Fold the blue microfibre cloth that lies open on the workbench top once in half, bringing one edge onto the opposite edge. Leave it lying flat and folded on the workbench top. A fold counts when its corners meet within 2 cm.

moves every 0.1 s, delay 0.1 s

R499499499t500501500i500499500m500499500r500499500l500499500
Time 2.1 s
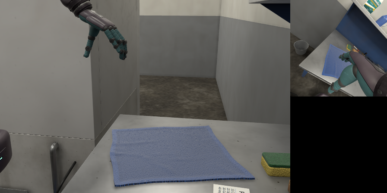C516 R468531475500600500599500483096t515488623i521606624m504606625r487607622l472604602e398458401

R508500495500499500500t500512501i500488501m500488500r500488500l500491505
R521501490500498500500t500511501i500487501l500492504
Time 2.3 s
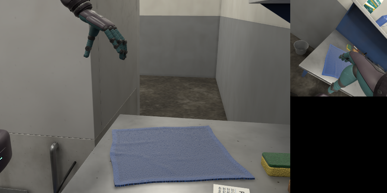C516 R468531475500600500599500483096t515489623i521604625m504606625r487606622l472603603e398458401

R537503482500497500500t500515501i500487501m500488500r500489500
R549506477500496500500t500513500i500488500m500488500r500489500l501490504
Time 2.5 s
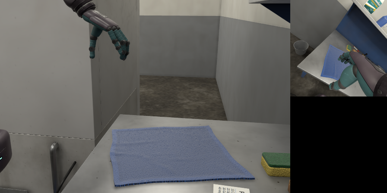C516 R472532473500600500599500485081t515498624i521594625m504596625r488596622l472596607e399458401

R556510474500496499500t500513500i500489500m500488500r500488500l500487502
R558515473501495499500t500505500i500490500m500488500r500488500
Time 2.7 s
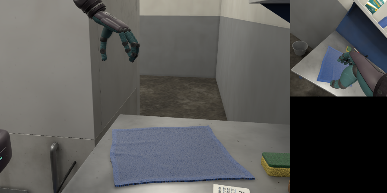C516 R481533469500600500599500487066t515506624i521587626m504589625r488590622l473591609e401458401

R558519474501495499500t500505500i500496500m500495500r500495500l500497500
R557523474501495499500t500501500i500500499m500500499r500496500l500499499
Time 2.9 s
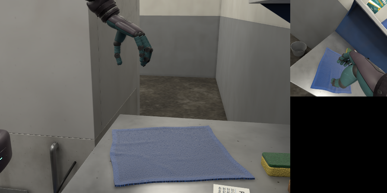C516 R491536465500600500600500490056t515510624i521581626m504582625r488582622l472582609e404459402

R556526474500495499500t500513499i500495499m500498499
R554529475500495499500t500502500i500499500m500498500l500498500
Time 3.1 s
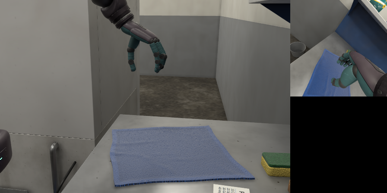C516 R501540461500600500600500493054t515512624i521581625m504582625r488581622l473583609e409460403

R552532475500495499500t501512499i500492500m500495500
R551535476500495499500t500496500i500501500m500499500
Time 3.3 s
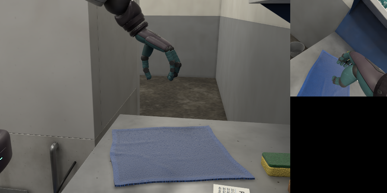C516 R511545457500600500600500496047t515517624i521578625m504580625r488580622l472582609e414462405

R549538477500495499500
R548541478501495499500i500504500m500501500
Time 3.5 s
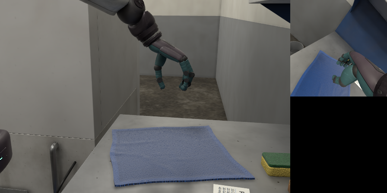C516 R520552452501600499600499499043t515519624i521576625m504578625r488580622l472582609e420465406

R545544479501495499500
R543546479501495499500
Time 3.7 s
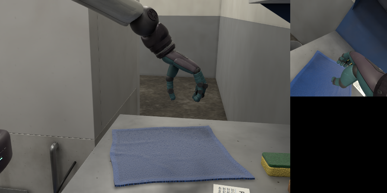C516 R529559449501600500600499503049t515515624i521579625m504579625r488580622l472582609e428469407

R539547481501495499500
R536548483500495499500
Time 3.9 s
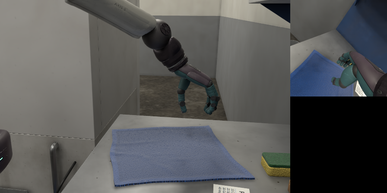C516 R536567446501600500600499506050t515514624i521579625m504579625r488580622l472582609e435473407

R529544486500496499500
R522538489500497499500
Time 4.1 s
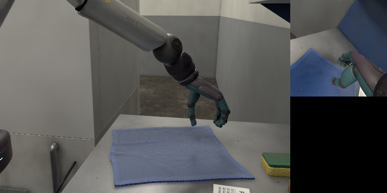C516 R543576443501600500600499509050t515514624i521579625m504579625r488580622l472582609e443478407

R513526492
R506514496
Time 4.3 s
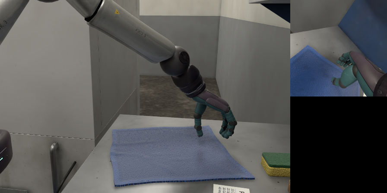C516 R547582441501600500599499510050t515514624i521579625m504579625r488580622l472582609e448483407

hold
hold
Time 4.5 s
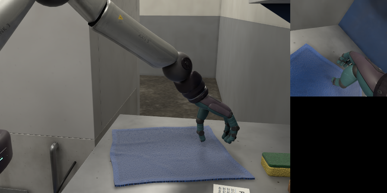C516 R548585441502600500599498511050t515514624i521579625m504579625r488580622l472582609e450485407

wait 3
R499498499
R498497499
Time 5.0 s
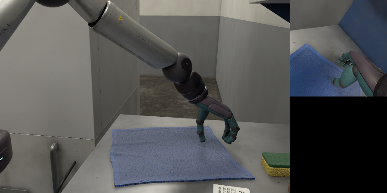C516 R548585441502600500599498511050t515514624i521579625m504579625r488580622l472582609e450485407

hold
hold
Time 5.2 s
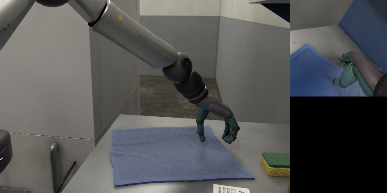C516 R548584441502600500599498511050t515514624i521579625m504579625r488580622l472582609e450485407

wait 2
R498500498500499500500
R497503498
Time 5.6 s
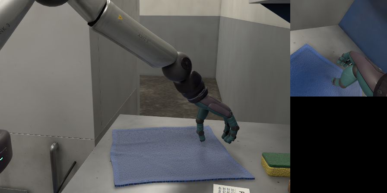C516 R548584441502600500599498511050t515514624i521579625m504579625r488580622l472582609e450485407

R497505498
R497506498
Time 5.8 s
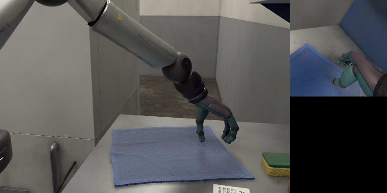C516 R547585440502600500599498511050t515514624i521579625m504579625r488580622l472582609e450485407

R497505499
R497505499
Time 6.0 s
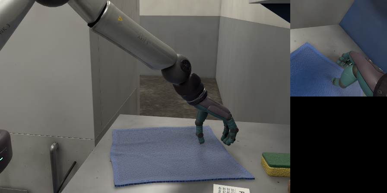C516 R547586440502600500599498511050t515514624i521579625m504579625r488580622l472582609e450485407

R498505499
R499506499
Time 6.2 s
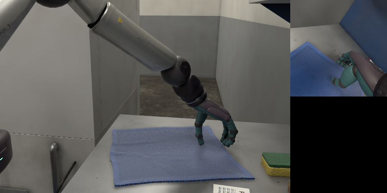C516 R547587440502600500599498511050t515514624i521579625m504579625r488580622l472582609e450485407

R499506499
R499506499
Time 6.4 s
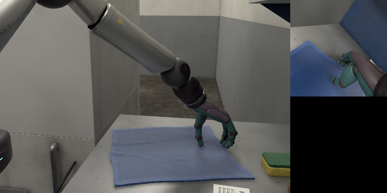C516 R547588440502600500599498511050t515514624i521579625m504579625r488580622l472582609e451486408

R499506499
R499499499
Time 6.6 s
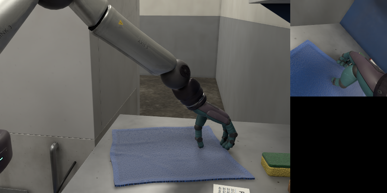C516 R547589440502600500599498511050t515514624i521579625m504579625r488580622l472582609e451486408

Rm500500501
hold
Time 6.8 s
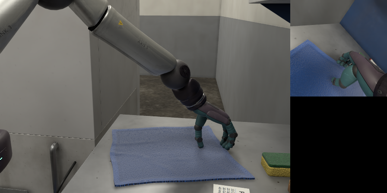C516 R547589440502600500599498511050t515514624i521579625m504579625r488580622l472582609e451487408

Rt500501501
Ri500500501
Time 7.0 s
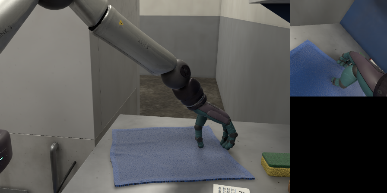C516 R547589440502600500599498511050t515514624i521579625m504579625r488580622l472582609e451486408

Rm500501500
Rt500505500i500495500m500495500r500495500l500496500
R497501499i500494500
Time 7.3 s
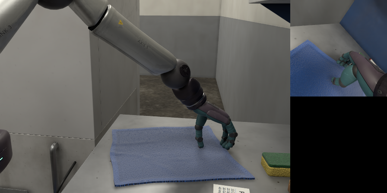C516 R547589440502600500599498511049t515514625i521579626m504579626r488580622l472582609e451486408

R496502499i500494500m500495500r500495500l500496500
R494502499t500505500i500494500m500495500r500495500l500496500
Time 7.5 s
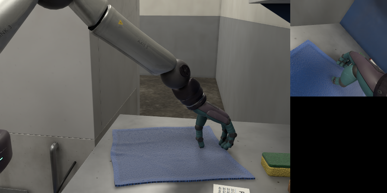C516 R546589440502600500599498511043t515517625i521575626m504575626r488576622l472578609e451486408

R494501499t500505500i500494500m500495500r500495500l500496500
R494501499t500505500i500493500m500495500r500495500l500496500
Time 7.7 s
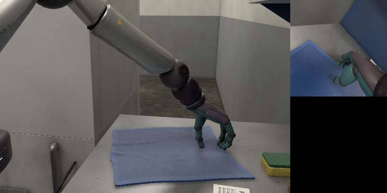C516 R546589440502600500599498511038t515519625i521571626m504572625r488573622l472576609e451486408

R494501498t500505500i500494500m500495500r500495500l500496500
R494502498t500505500i500493500m500495500r500495500l500495500
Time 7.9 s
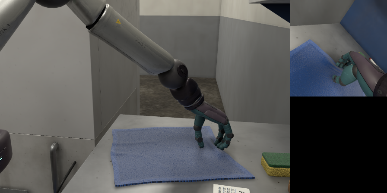C516 R545589440502600500599498511031t515522625i521567626m504569625r488570622l472574609e450486408

R494502498t500505500i500493500m500495500r500495500l500495500
R494502498t500505500i500493500m500495500r500495500l500495500
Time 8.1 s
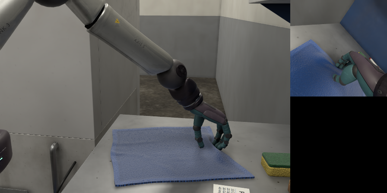C516 R544589440502600500599498511025t515525625i521564626m504566625r488567622l472571609e449485409

R494502498t500505500i500493500m500495500r500495500l500495500
R494502498t500505500i500493500m500495500r500494500l500494500
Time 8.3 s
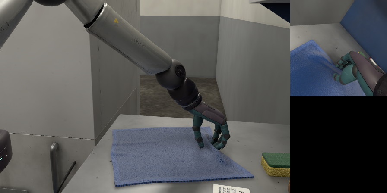C516 R543589440502600500599498511018t515528625i521560626m504563625r488564622l472568609e449485409

R494502499t500505500i500493500m500495500r500494500l500494500
R494502499t500505500i500492499m500495500r500494500l500494500
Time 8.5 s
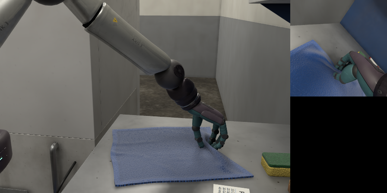C516 R543589440502600500599498511012t515531625i521556626m504560625r488560622l472564609e448484409

R493502499t500506500i500492498m500495500r500494500l500494500
R493502498t500506500m500495500r500494500l501494500
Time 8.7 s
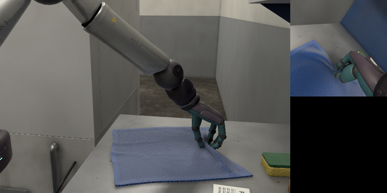C516 R542589440502600500599498511007t515533625i521553626m504557625r488557622l472560609e448484409

R493502498t500507500i500496499m500495500r500494500l501494500
Rt501502499m500495500r500494500l500494500
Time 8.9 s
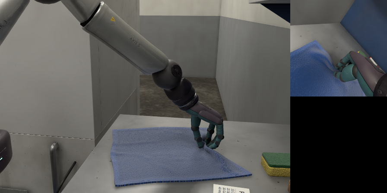C516 R541589440502600500599498511004t514535625i522552626m504554626r488553622l472557610e447483409

Rm500494499r500494499l500494500
Rm500493499l500495500
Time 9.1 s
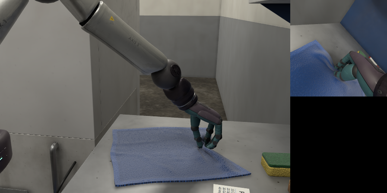C516 R541589440502600500599498511004t515534625i522553626m504553626r487550622l472553610e447483409

Rt501514496i499492497m500497498
Rt503530489i498485494m500495496
